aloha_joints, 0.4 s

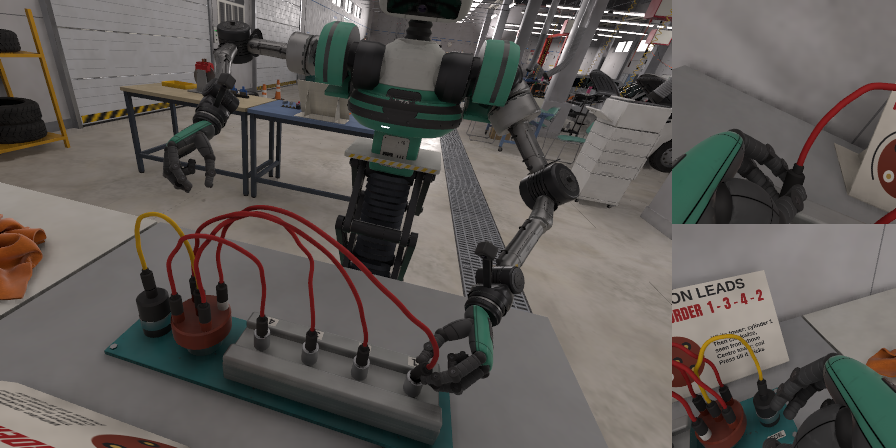R joints 25 95 -42 122 38 -30 114, 487 -334 256, 40 53 -75, 80 -61 0, 25, tips 15 27 124, 24 67 126, 6 67 125, -10 40 66, -21 39 60. L joints 33 39 -51 76 14 -7 109, 626 154 111, 42 -79 -46, -89 -46 -2, 2, tips 29 -47 119, 21 -71 126, 0 -58 124, -10 -43 56, -22 -42 51. Torso joints 362. Base. Camera 992 69 523, -86 -19 -48, -28 95 11
[0.572, 0.672, -0.891, 1.318, 0.249, -0.128, 1.898, 0.02, 0.029, -0.047, 0.119, 0.021, -0.071, 0.126, 0.000, -0.058, 0.124, -0.010, -0.043, 0.056, -0.022, -0.042, 0.051, 0.438, 1.658, -0.738, 2.130, 0.667, -0.518, 1.987, 0.26, 0.015, 0.027, 0.124, 0.024, 0.067, 0.126, 0.006, 0.067, 0.125, -0.010, 0.040, 0.066, -0.021, 0.039, 0.060, 0.362, 0.000, 0.000, 0.000]

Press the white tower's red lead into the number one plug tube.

[0.592, 0.692, -0.916, 1.343, 0.278, -0.155, 1.902, 0.00, 0.021, -0.070, 0.105, 0.020, -0.040, 0.115, 0.005, -0.042, 0.115, -0.010, -0.044, 0.056, -0.022, -0.042, 0.051, 0.438, 1.658, -0.738, 2.130, 0.667, -0.518, 1.986, 0.26, 0.016, 0.027, 0.124, 0.024, 0.067, 0.126, 0.006, 0.067, 0.126, -0.010, 0.040, 0.066, -0.021, 0.039, 0.059, 0.362, 0.000, 0.000, 0.000]
